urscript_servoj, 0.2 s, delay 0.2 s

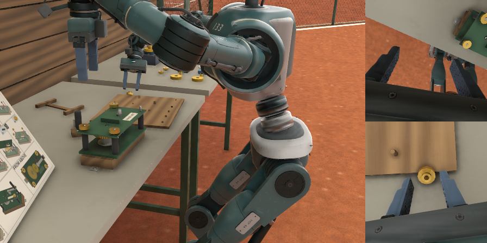R joints 85 64 -111 48 -42 80 -121, 473 -500 39, 5 53 -85, 100 4 9, 42. L joints 119 62 -93 100 -72 110 -139, 417 322 317, 0 0 -100, 0 -100 0, 80. Torso joints 342. Base. Camera 143 1269 559, 6 -93 -35, -100 -7 2
servoj([1.4806, 1.1187, -1.9417, 0.8340, -0.7354, 1.3879, -2.1184]) # right
rq_move(157) # right
servoj([2.0791, 1.0759, -1.6156, 1.7443, -1.2482, 1.9226, -2.4185]) # left
rq_move(70) # left
set_torso([0.342])
set_base([0.000, 0.000, 0.0000])

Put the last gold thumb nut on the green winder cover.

servoj([1.4560, 1.1140, -1.9381, 0.8525, -0.7304, 1.3538, -2.1144]) # right
set_base([0.000, 0.000, 0.0001])
